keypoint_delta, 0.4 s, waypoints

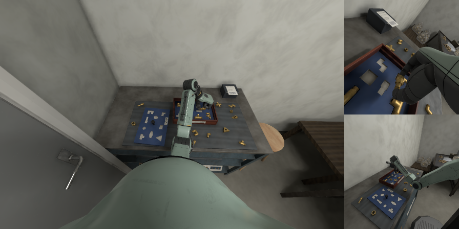R 229 649 557, 2 100 0, 100 -2 9, 23, tips 19 27 149, 20 83 150, 8 54 76, -13 51 68. Base. Camera 1544, 0 80 60, 100 0 0

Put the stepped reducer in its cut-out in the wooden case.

R488533519515500504485501495t501516497i502485497m500499501r500500500 B500500500
